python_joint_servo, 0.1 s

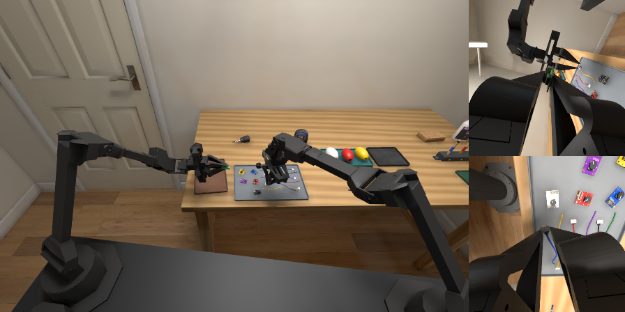R joints 46 46 52 2 80 113, 449 -60 83, 1 7 -100, 93 37 3, 11. L joints 23 31 110 113 77 -55, 431 110 169, 4 -100 7, 1 -7 -100, 9. Camera -124 10 714, 74 9 -66, 12 -99 0
right.servo_j([0.798, 0.802, 0.900, 0.042, 1.388, 1.978])
right.gripper.move(0.011)
left.servo_j([0.410, 0.540, 1.917, 1.976, 1.349, -0.955])
left.gripper.move(0.009)

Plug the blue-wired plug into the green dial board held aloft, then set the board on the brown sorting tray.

right.servo_j([0.781, 0.801, 0.834, 0.164, 1.446, 1.690])
right.gripper.move(0.006)
left.gripper.move(0.005)
